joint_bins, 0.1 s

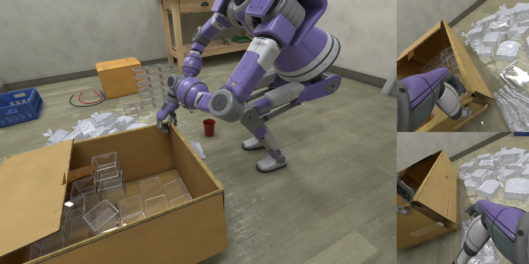R joints 78 63 -89 95 38 2 94, 463 -181 266, -12 78 -61, 93 -13 -35, 96, tips 15 -23 117, 21 117 118, 4 117 119, -13 117 115. L joints 84 16 -69 96 15 -91 79, 538 -11 325, -22 -5 -97, -95 -21 22, 37, tips 15 -21 124, 21 -73 125, 4 -73 125, -13 -73 122. Torso joints 9. Camera 561 788 841, -16 -80 -58, -97 23 -5

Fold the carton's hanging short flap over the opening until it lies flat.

128 128 128 128 128 128 128 255 128 128 128 128 128 128 128 128 128 128 128 128 130 130 130 136 131 121 128 115 128 130 128 128 126 128 128 126 128 128 126 128 128
